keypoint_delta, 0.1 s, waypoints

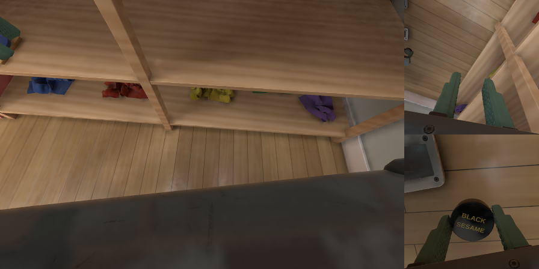R 209 786 -137, -5 100 -1, -9 0 100, 53. L -274 151 199, 25 97 5, -18 -1 98, 30. Base. Head -6 69. Camera 893, 0 93 36, 100 0 0

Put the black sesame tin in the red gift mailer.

R580488533500499505500499496 L500500500500501500500501500 B500500500 E500500
